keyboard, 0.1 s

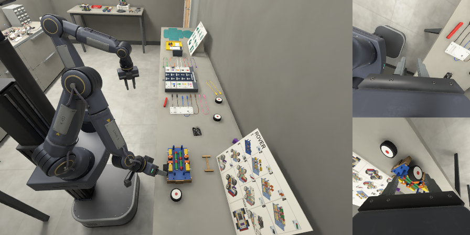R -55 750 370, 57 79 20, -73 39 56, 71. L -251 580 819, 0 100 0, 93 0 38, 30. Base. Camera 853, 3 71 70, 100 -4 0

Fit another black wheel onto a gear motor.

R> d4 s4 k3 q6 l1
